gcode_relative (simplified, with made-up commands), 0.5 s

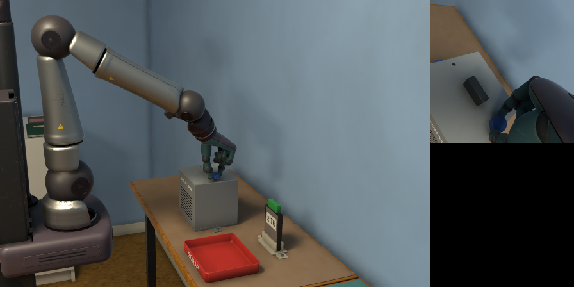R 445 -4 1003, -1 0 -100, 90 44 -1, 9, tips 15 31 124, 15 66 125, 7 45 63, -10 43 56, -22 42 51. Camera -39 -1246 1493, 35 89 -29, 93 -36 1

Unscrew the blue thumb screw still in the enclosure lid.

G91 G1 X0.6 Y-0.4 Z0.3 A-0.4 B0.3 C57.6 S0.0
